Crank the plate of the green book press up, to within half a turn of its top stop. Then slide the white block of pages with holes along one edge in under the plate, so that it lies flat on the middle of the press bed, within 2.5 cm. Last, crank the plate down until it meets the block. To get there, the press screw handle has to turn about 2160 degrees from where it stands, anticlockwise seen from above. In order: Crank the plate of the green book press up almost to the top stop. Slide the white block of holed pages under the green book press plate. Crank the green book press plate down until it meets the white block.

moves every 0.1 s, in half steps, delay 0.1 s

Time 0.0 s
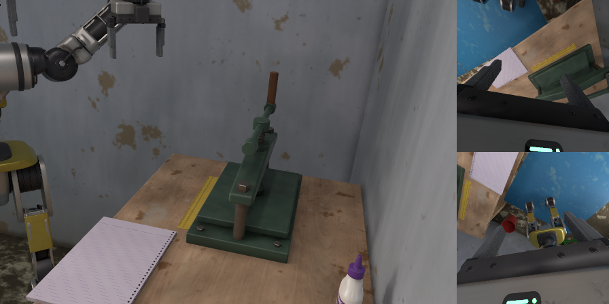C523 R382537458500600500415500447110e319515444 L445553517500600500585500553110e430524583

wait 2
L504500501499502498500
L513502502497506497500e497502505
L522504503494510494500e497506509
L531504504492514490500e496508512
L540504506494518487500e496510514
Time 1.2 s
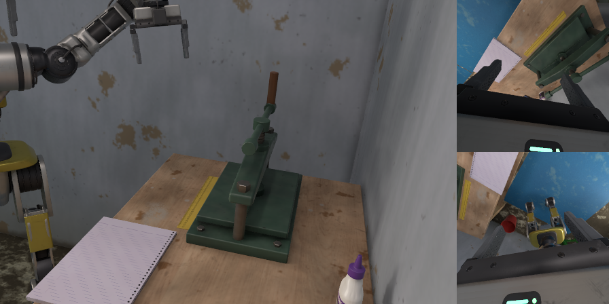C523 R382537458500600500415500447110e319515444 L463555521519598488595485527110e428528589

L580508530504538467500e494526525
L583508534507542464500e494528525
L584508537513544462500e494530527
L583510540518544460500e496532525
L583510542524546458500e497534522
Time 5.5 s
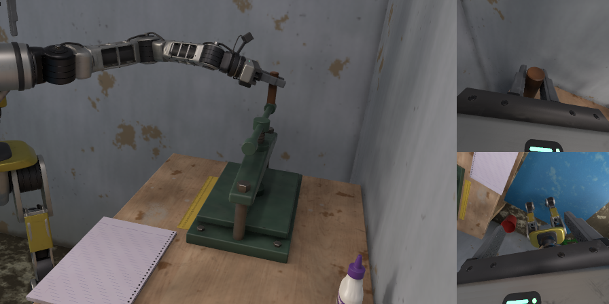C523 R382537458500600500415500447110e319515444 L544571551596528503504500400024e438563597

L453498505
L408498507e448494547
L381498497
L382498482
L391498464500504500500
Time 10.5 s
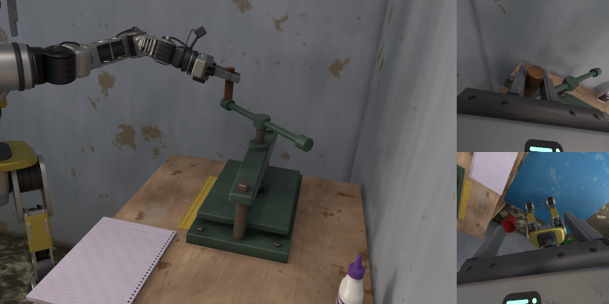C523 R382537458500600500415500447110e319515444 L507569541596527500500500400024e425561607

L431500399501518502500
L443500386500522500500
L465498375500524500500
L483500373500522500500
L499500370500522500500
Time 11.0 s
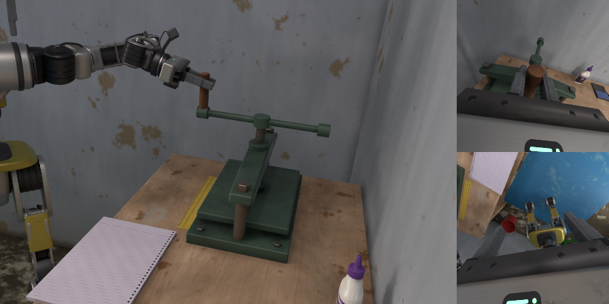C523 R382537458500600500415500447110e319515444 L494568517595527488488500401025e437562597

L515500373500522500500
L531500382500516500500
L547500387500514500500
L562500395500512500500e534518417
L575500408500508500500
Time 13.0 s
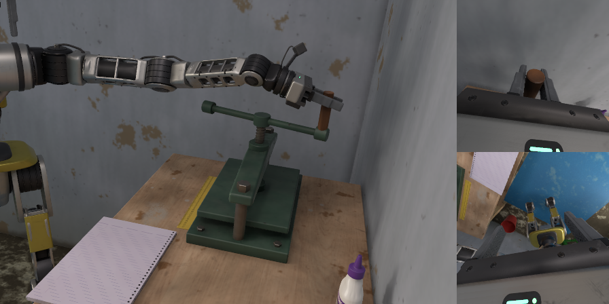C523 R382537458500600500415500447110e319515444 L571567492595528484484500401024e458568536

hold
L511500558500494500500
L524498604500488500500
L520498637500486500500
L502498632500490500500
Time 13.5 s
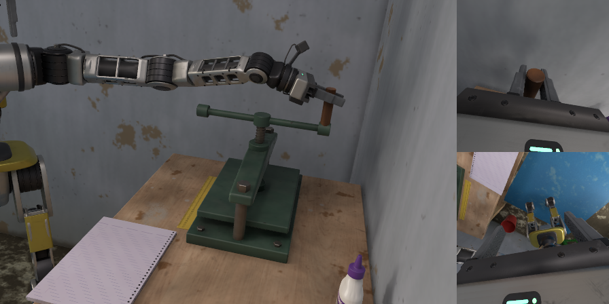C523 R382537458500600500415500447110e319515444 L575567508596527491491500400025e459568543

L483498628500492500500
L469498622500490500500
L450498616500490500500
L435498608500492500500
L420498596501494502500
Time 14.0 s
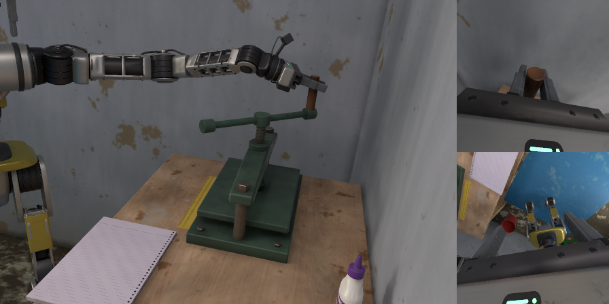C523 R382537458500600500415500447110e319515444 L566567537596527499499500400024e453569574

L409498583501494502500
L399498565501494502500e430468601
L391498551501496502500e425476590
L384498532e428480575
L381498516e428482564
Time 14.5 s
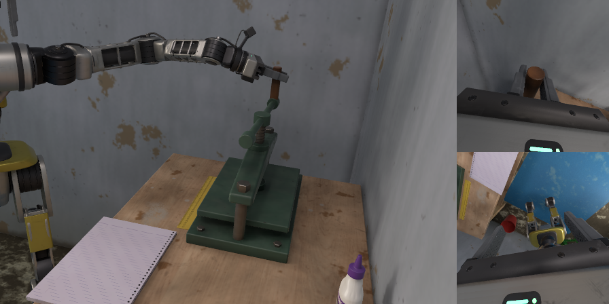C523 R382537458500600500415500447110e319515444 L543567551596527504504500400024e439563595

L383498497e439488550
L384498480500502500500e449494538
L389498459501506502500e465496527
L397498444501508502500e486498509
L405498424500514500500e505502496
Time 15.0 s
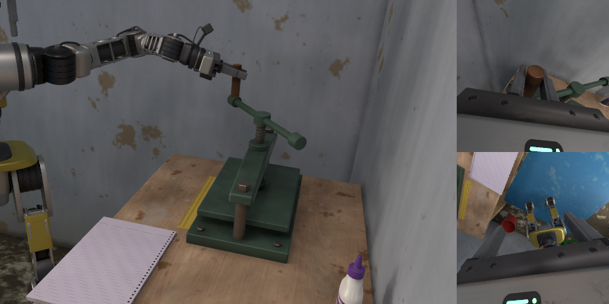C523 R382537458500600500415500447110e319515444 L511567544596527503503500400025e425560607

L418498411500518500500
L432498398501520502500
L447498385501522502500
L467498374500524500500
L484500375500520500500
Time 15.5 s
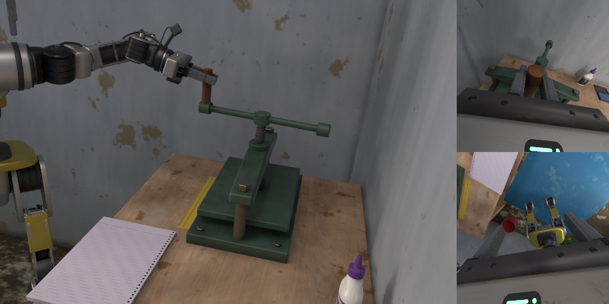C523 R381537458500600500415500447110e319515444 L495566522596528490490500401024e434562600

L502500373500520500500
L515500375500520500500
L534500381500516500500
L551500386500514500500
L568500400500512500500e530516418
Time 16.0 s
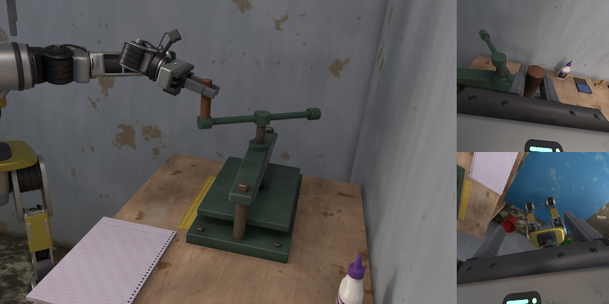C523 R382537458500600500415500447110e319515444 L500566488593528476475500403024e454571570

L578500411
L589500426499506498500
L597500438
L605500455500502500500
L612500469500502500500
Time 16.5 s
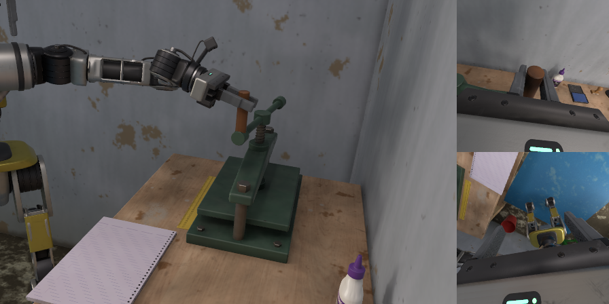C523 R382537458500600500415500447110e319515444 L522566472593528474473500404025e458573555

L614500487500498500500
L613500503499496498500
L613500522499496498500
L609500537500496500500
L601500557500492500500
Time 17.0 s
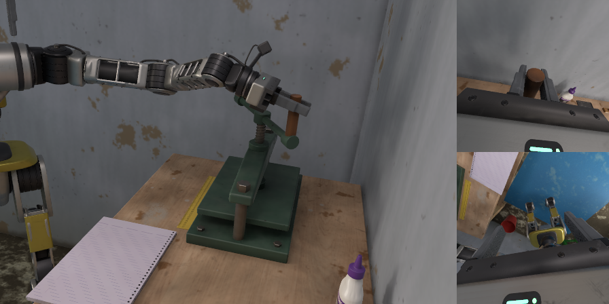C523 R381537458500600500415500447110e319515444 L554566474594528479478500403024e458571539

L591500571499492498500
L580500589499490498500
L568500604500490500500
L552500618500490500500
L536500627500490500500
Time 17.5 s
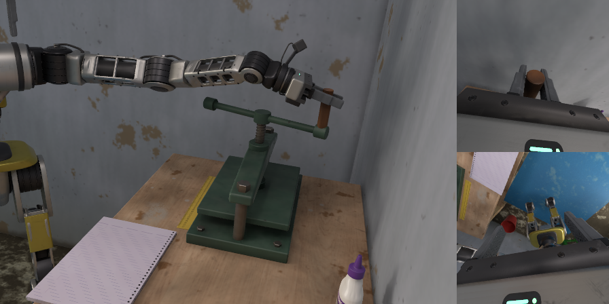C523 R382537458500600500415500447110e319515444 L573565496595527486486500401024e458567535

L517500633500488500500
L500500633500488500500
L481500628500490500500
L465498623500492500500
L447498614501492502500
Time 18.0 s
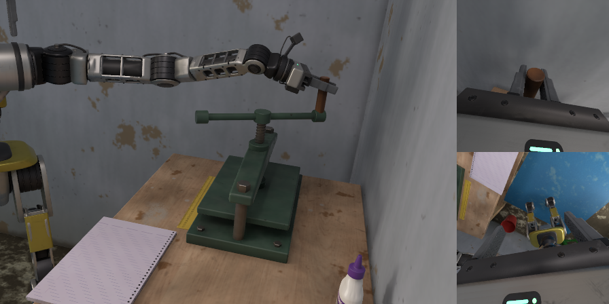C523 R382537458500600500415500447110e319515444 L573565524596527495495500400025e458570554

L433498609501490502500
L418498595500492500500
L407498581500494500500e434468619
L397498564501494502500
L388500550
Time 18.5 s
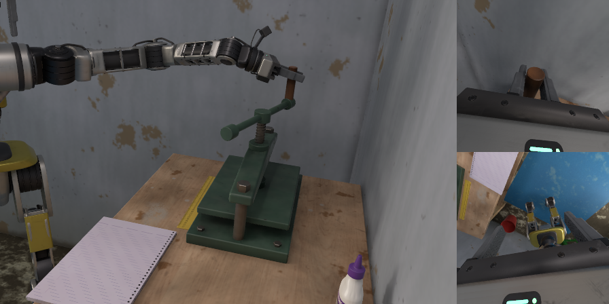C523 R382537458500600500415500447110e319515444 L551565548596527502503500400025e442564592

L384498530501496502500
L380498514
L382498493e442490547
L382498476501504502500e453496535
L391498456501508502500e468498523
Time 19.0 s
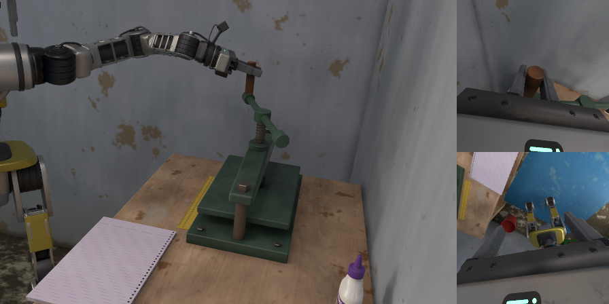C523 R382537458500600500415500447110e319515444 L521565550596527503504500400024e426560606

L396498440500508500500e488500508
L407498421500514500500e507500496
L419498409501518502500e529506480
L436500395501520502500
L448500380500522500500
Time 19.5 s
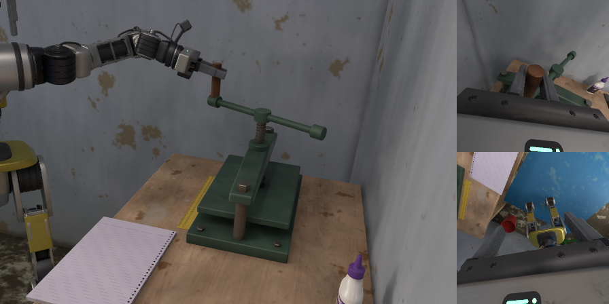C523 R382537458500600500415500447110e319515444 L500564533596528497497500400025e428560605

L470498371500524500500
L489500371500522500500
L505500374500520500500
L519500378500518500500
L537500382500516500500
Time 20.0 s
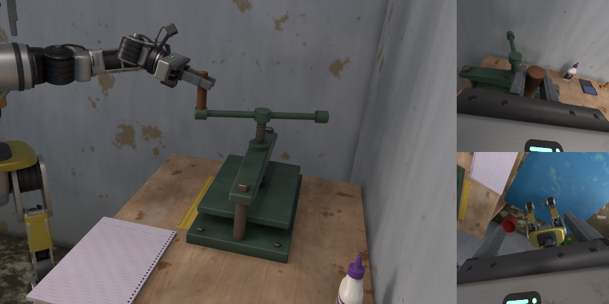C523 R382537458500600500415500447110e319515444 L495564502594528481480500402025e447566585

L554500389500514500500
L570500407500508500500e528516419
L576500424
L554500455
hold
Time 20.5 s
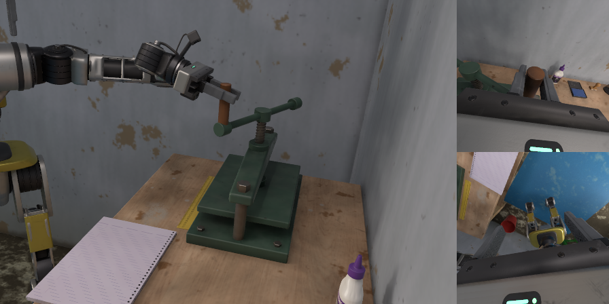C523 R382537458500600500415500447110e319515444 L511564477592528473472500404024e457573559

hold
hold
hold
L500500500
L522500489
L561500467
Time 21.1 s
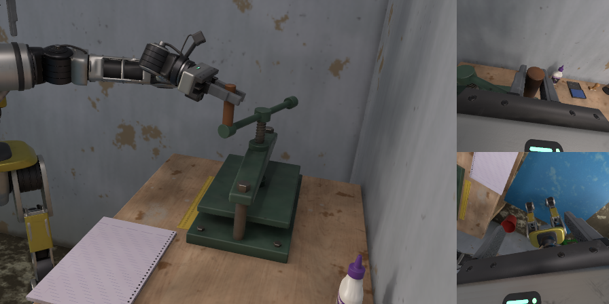C523 R382537458500600500415500447110e319515444 L512564476592528473472500404024e457573559

L596500458
L612498463
L612498482499500498500
L614498500499498498500
L612498520499494498500
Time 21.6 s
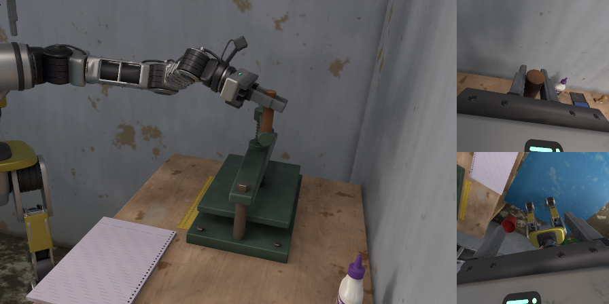C523 R381537458500600500415500447110e319515444 L541564469593528475474500403025e459573543

L609498537499492498500
L603498556500492500500
L594498574500492500500
L583498591500492500500
L569498606499490498500
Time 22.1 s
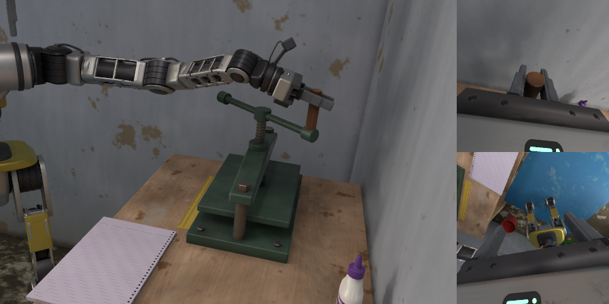C523 R382537458500600500415500447110e319515444 L564564480594528482481500402025e458569534

L555498621500490500500
L539498630500488500500
L519498633500488500500
L501498630500490500500
L485498627500490500500
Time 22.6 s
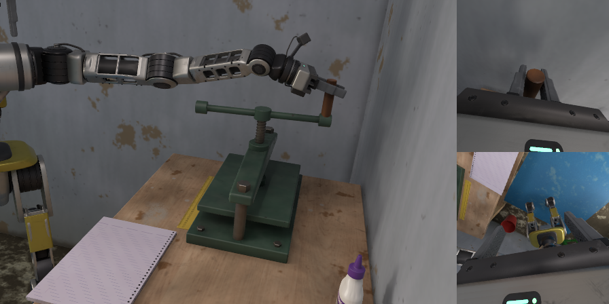C523 R382537458500600500415500447110e319515444 L576563510596527491491500400025e458566540

L471498621500490500500
L451498613500492500500
L437498607500494500500
L422498595500494500500
L411496582501492502500
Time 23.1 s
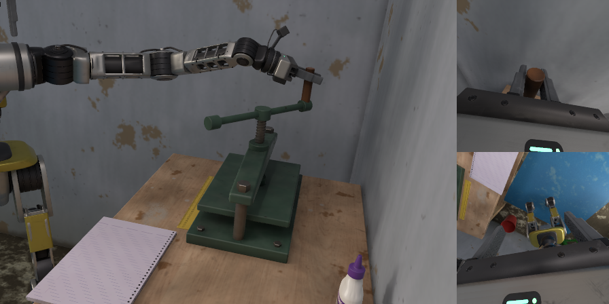C523 R382537458500600500415500447110e319515444 L563563541596527500500500400024e451568578

L400496567501494502500e430464607
L389498552501496502500e423472597
L381498535e424476582
L382498518e429480566
L382498499e439484550
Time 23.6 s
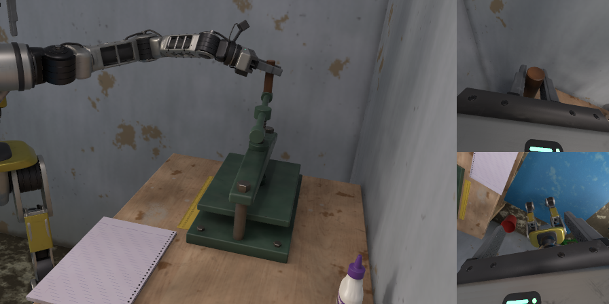C523 R382537458500600500415500447110e319515444 L535563552596527504504500400025e433561601

L380498483501502502500e447488539
L384498463501506502500e461492528
L392498447501508502500e481500513
L401498430500512500500
L412498413500516500500
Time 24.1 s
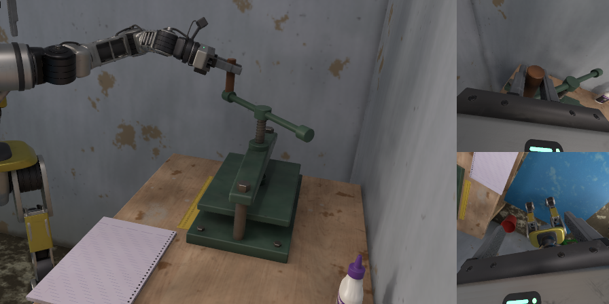C523 R382537458500600500415500447110e319515444 L507563541596527500500500400024e426560606

L427498400500518500500
L441498387500520500500
L461498376500524500500
L481498372500522500500
L498500372500522500500
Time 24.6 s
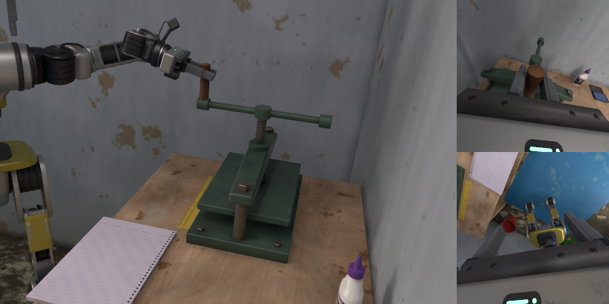C523 R382537458500600500415500447110e319515444 L494562513595527486485500401025e442563591

L513500375500520500500
L530500381500518500500
L546500384500516500500e544528403
L560500396500512500500
L573500408500510500500
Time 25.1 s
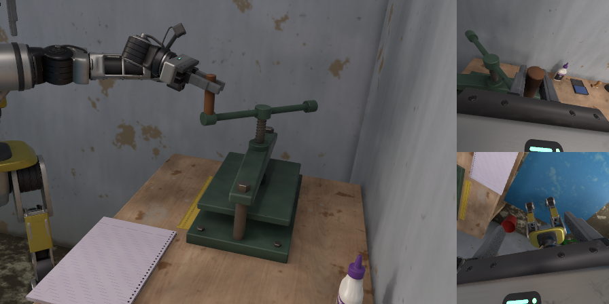C523 R382537458500600500415500447110e319515444 L503562484593528475474500403025e456572565

L585500419
L596500432
L603498449499502498500
L611498465499500498500
L613498484499500498500
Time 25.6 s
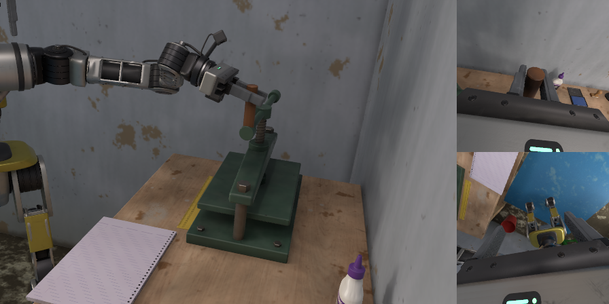C523 R382537458500600500415500447110e319515444 L526562470593528474473500404025e458574550

L614500500500498500500
L612500520500496500500
L609498537499494498500
L603498556499492498500
L594498572500492500500
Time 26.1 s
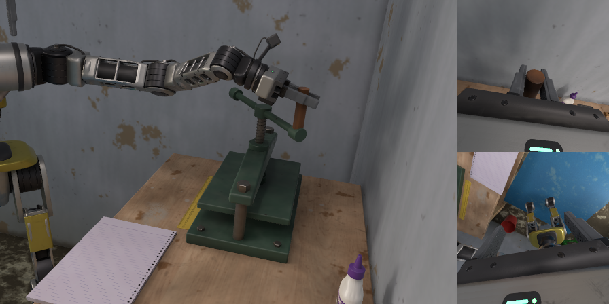C523 R382537458500600500415500447110e319515444 L558562476594528479478500402024e458570535

L582498589500490500500
L570498603500490500500
L554498619500488500500
L538498627500488500500
L518498631500488500500
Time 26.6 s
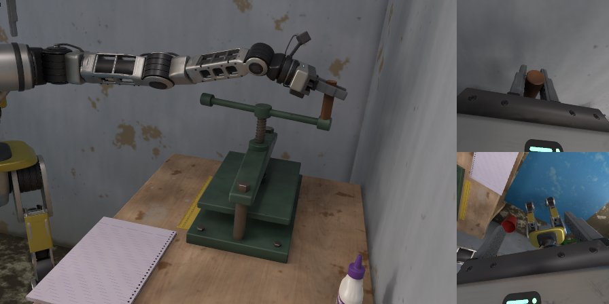C523 R382537458500600500415500447110e319515444 L575561501595528489488500401024e458564534

L501498630500490500500
L484498630500490500500
L468498625500490500500
L451498618500490500500
L435498608500492500500
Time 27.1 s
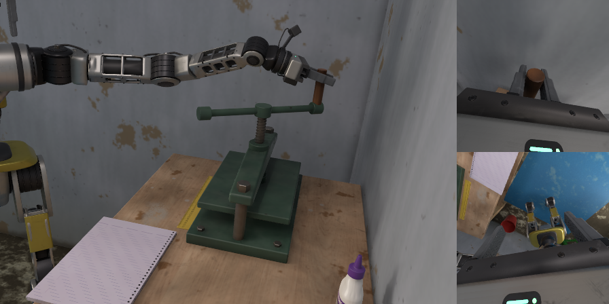C523 R382537458500600500415500447110e319515444 L570561531596527498498500400025e456570564

L420498596500494500500
L409498581500494500500
L397498566501496502500e429462610
L390498549499498503500
L382500533501498502500
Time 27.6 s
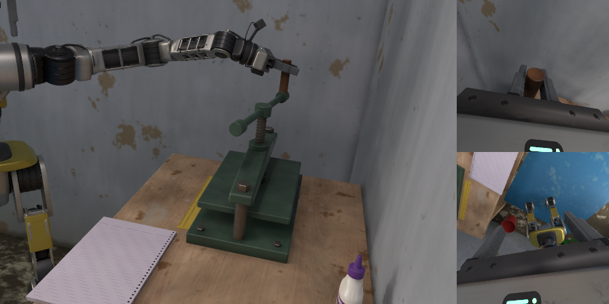C523 R382537458500600500415500447110e319515444 L546561550596527503503500400024e440563594

L381500516501498502500
L381500497
L384500480501504502500e449492538
L389500459501508502500e465500527
L398500439501510502500e488502508
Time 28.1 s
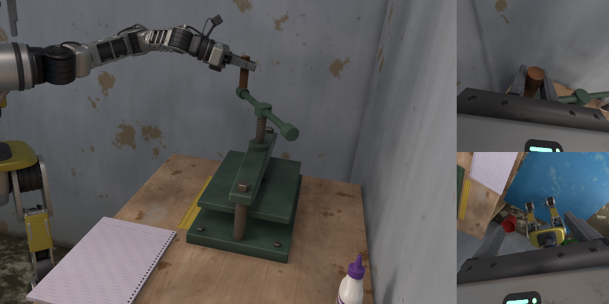C523 R382537458500600500415500447110e319515444 L519561549596527503504500400025e427559605

L424500441
L462500462501508502500
L491500484
hold
hold
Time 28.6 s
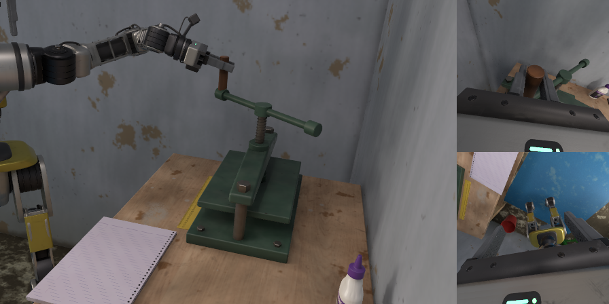C523 R382537458500600500415500447110e319515444 L507561541596528500500500400024e426559606

L470500455500508500500
L443498416500514500500
L438498384500520500500
L455498376499524498500
L476500375499522498500
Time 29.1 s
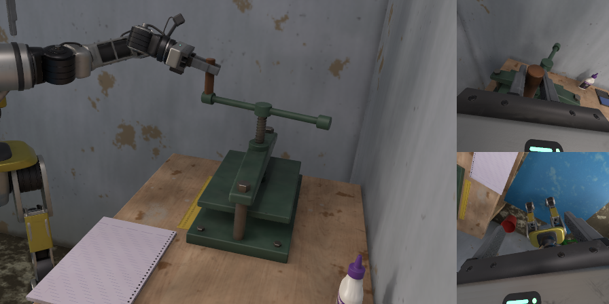C523 R381537458500600500415500447110e319515444 L495560522596528490490500401025e437561597

L492500374500522500500
L509500375500520500500
L522500377500518500500
L539500384500516500500e548532402
L555500391500514500500
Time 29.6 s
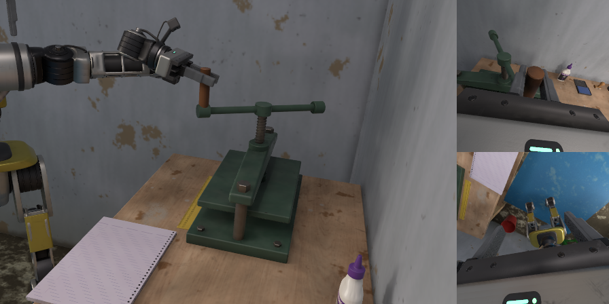C523 R382537458500600500415500447110e319515444 L497560494593528478477500403025e452569576

L568500406
L581500414499508498500
L592500429
L599500444500504500500
L607500460500502500500
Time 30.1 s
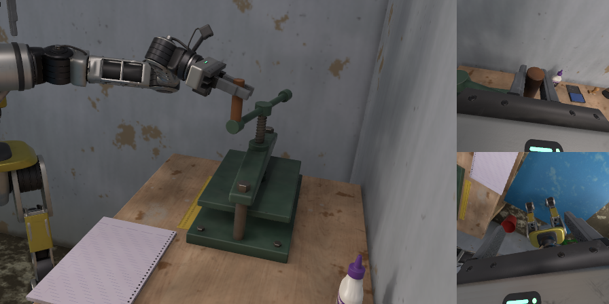C523 R382537458500600500415500447110e319515444 L521560472592528474473500404025e458574550

L612500475500500500500
L614500496499496498500
L613500511499496498500
L611500529499496498500
L606500545500494500500
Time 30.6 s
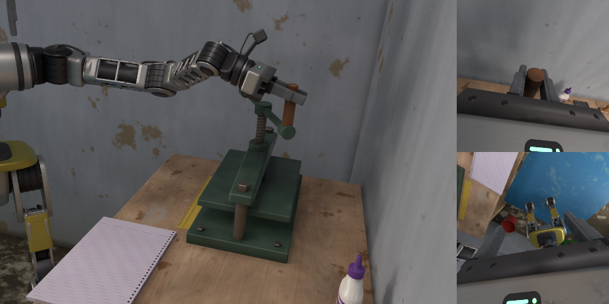C523 R381537458500600500415500447110e319515444 L548559472593528478477500403025e458573539

L597500565500492500500
L587500579499490498500
L574500596499490498500
L559500609500488500500
L545500624500488500500
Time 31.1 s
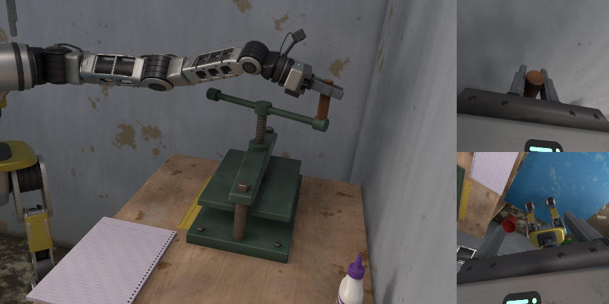C523 R382537458500600500415500447110e319515444 L570559489595527484484500401024e457566531

L528500630500488500500
L510500632500490500500
L493500631501490502500
L473500629501490502500
L459500619500490500500
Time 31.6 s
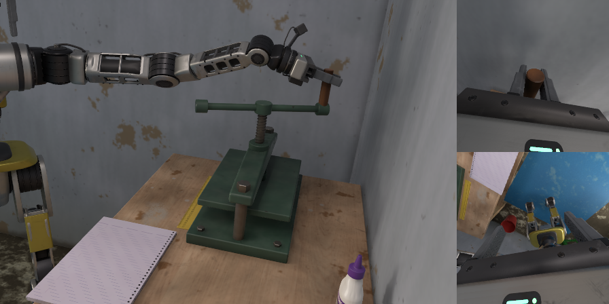C523 R382537458500600500415500447110e319515444 L573559524596527496496500400025e458569553

L452500592500494500500
L454500564
L470500531
L487500511
hold
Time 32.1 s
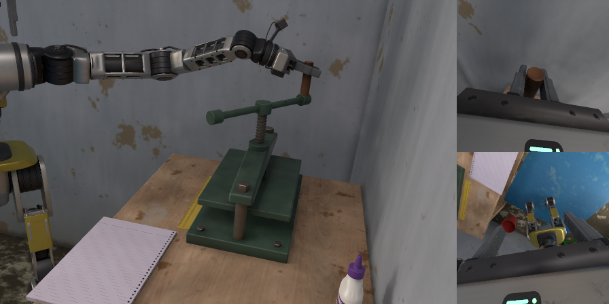C523 R382537458500600500415500447110e319515444 L565559538596527499499500400024e454569572

hold
L496500501501500502526
hold
L498500501
hold
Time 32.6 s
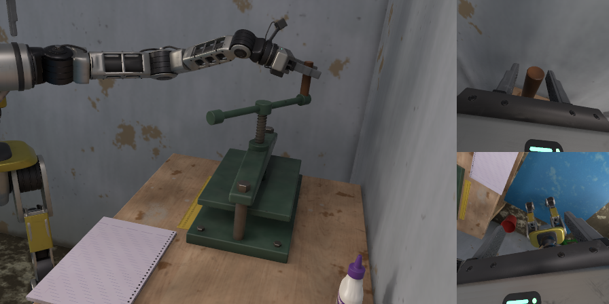C523 R382537458500600500415500447110e319515444 L564559538596528499498500400050e453569573

L496498501
L473486501
L443474500500500500505
L417472490498502501500
L403478475495504504500
L401492455494508506500
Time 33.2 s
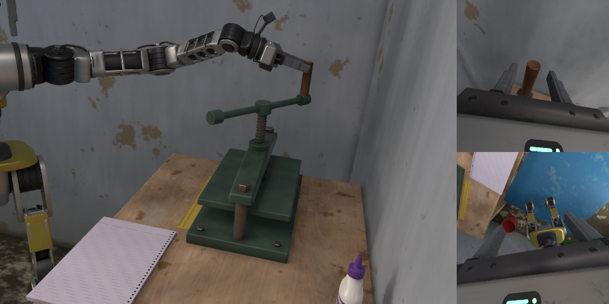C523 R382537458500600500415500447110e319515444 L551554536596528497497499400055e448566583

L403506437492510507500
L405514430491512509500e491500518
L405516430491512509500
L405514430490512509500
L405516428491512509500
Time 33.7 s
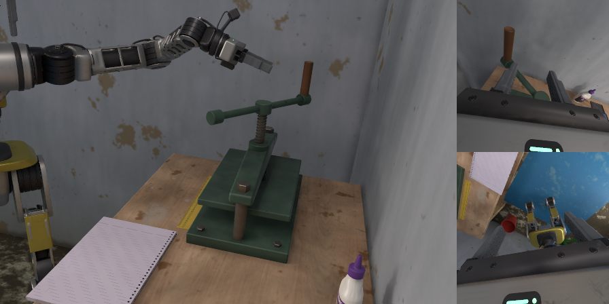C523 R382537458500600500415500447110e319515444 L526556520593533486488491401055e445565588

L406514428490514509500
L407514430490514509500
L405514430491512509500
L405516428491512509500
L406520428490512509500
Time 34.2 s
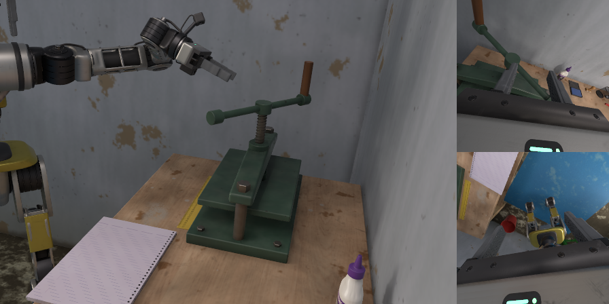C523 R382537458500600500415500447110e319515444 L500560501588539472478481404055e449566582

L410526427490512509497
L415536427491512511500
L419544428491510511496
L424554428494508513500e525518430
L430564428494508515496
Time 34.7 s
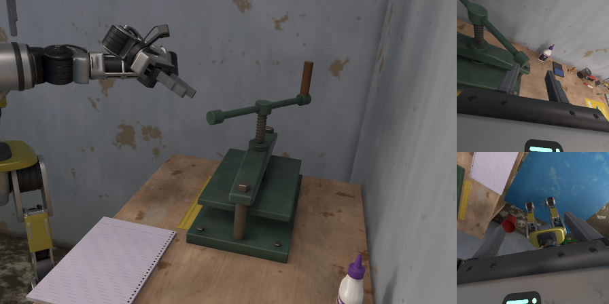C523 R382537458500600500415500447110e319515444 L477569482581544461471471409048e456571566

L437570430494508515500
L444580434494506515495
L451586436495506516500
L456590439495504516494
L457592440495504516500
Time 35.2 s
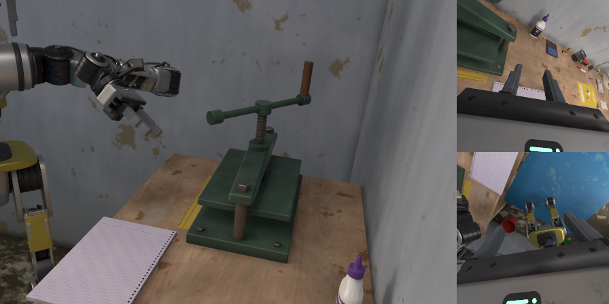C523 R382537458500600500415500447110e319515444 L462589464572552454471463412034e458580549

L457592440495504516495
L459592440497504516500
L459592440497504516495
L459592440495504516500
L459590440495504516495
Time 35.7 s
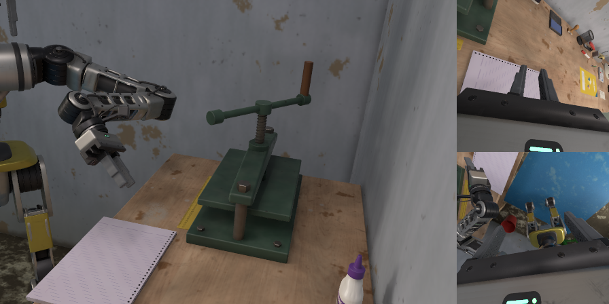C523 R382537458500600500415500447110e319515444 L452612450563560450474456414023e455591538

L459590440497506516500
L457590440496506514496
L460586444496504514500
L465574453496502514500
L480544471497502509500
